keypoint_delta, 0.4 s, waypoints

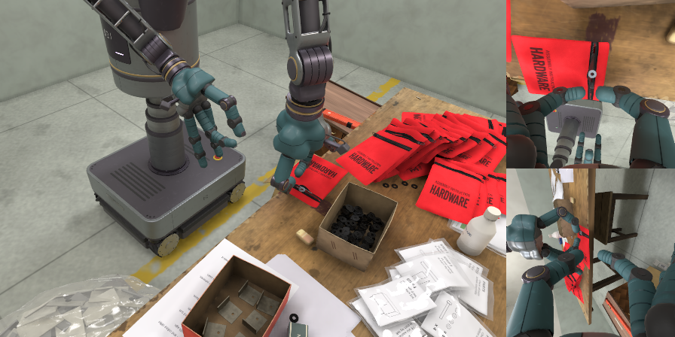R -26 602 851, 69 47 -55, -36 88 29, 29, tips 0 -30 232, 37 164 207, 0 28 235, -37 164 206. L 148 660 732, 4 100 9, -56 9 -82, 19, tips 0 25 208, 37 -164 206, 0 -23 211, -37 -161 210. Camera 691, 3 65 76, 100 -5 0

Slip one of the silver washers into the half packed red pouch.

R500501500503495499500503501t500500500m500500499 L493501500509500508507500498t500500500i500500500m500500500r500496496
